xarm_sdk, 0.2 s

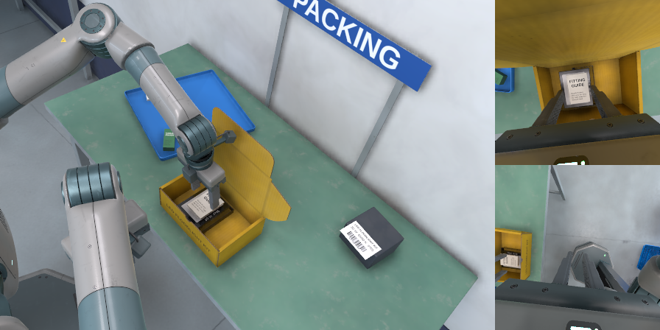R 331 -265 1058, 2 -6 -100, -96 -28 0, 26. L 602 -47 890, 14 4 -99, 29 -96 0, 68. Base. Camera 308 -636 1827, 37 52 -77, 89 -45 12
right.set_servo_cartesian([330.6, -264.9, 1058.5, -180.0, -3.9, -73.5])
right.set_gripper_position(172)
left.set_servo_cartesian([602.3, -46.5, 890.1, -180.0, -8.2, 16.6])
left.set_gripper_position(453)
base.move(0.0, 0.0, 0.0)

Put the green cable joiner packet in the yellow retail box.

right.set_servo_cartesian([330.4, -264.7, 1058.6, -180.0, -3.9, -73.5])
left.set_servo_cartesian([595.7, -16.9, 916.2, -183.5, -8.9, 22.1])
base.move(0.1, -0.2, 0.0)
